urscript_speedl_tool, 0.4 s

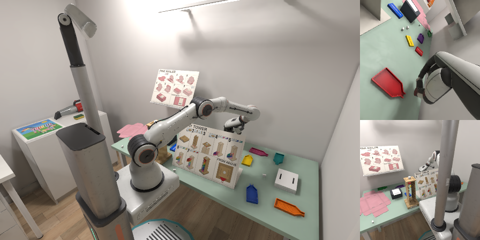R 366 692 1130, 16 97 19, -75 -1 66, 0, tips 24 52 154, 26 78 157, 9 63 89, -14 61 80, -31 59 73. Base. Camera 1561, -2 42 91, 100 5 0

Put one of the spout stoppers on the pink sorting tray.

speedl(in_tool([0.000, -0.018, 0.010, 0.00, 0.01, -0.03]), a=5)
rq_move(255)
set_thumb([0.000, 0.000, 0.000])
set_index([0.000, 0.000, 0.000])
set_middle([0.000, 0.000, 0.000])
set_ring([0.000, 0.000, 0.000])
set_little([0.000, 0.000, 0.000])
set_base([0.000, 0.000, 0.000])
